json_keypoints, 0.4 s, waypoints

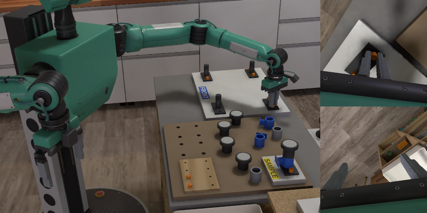R 423 -511 331, 0 0 -100, 0 100 0, 110. L 684 506 45, 1 0 -100, -48 -88 0, 13. Base. Camera 1037 -1128 942, -42 77 -48, 89 46 -5
{"right": {"points": [422.9, -511.7, 451.3, 422.8, -576.5, 331.1, 422.8, -446.5, 331.4]}, "left": {"points": [683.2, 505.9, 165.4, 676.4, 491.4, 45.4, 692.0, 519.9, 45.5]}, "base": [0.0, 0.0, 0.000]}

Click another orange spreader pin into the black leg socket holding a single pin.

{"right": {"points": [423.7, -512.0, 450.7, 423.6, -576.9, 330.6, 423.6, -446.9, 330.8]}, "left": {"points": [683.6, 505.1, 147.2, 678.9, 495.6, 27.2, 688.8, 513.5, 27.1]}}
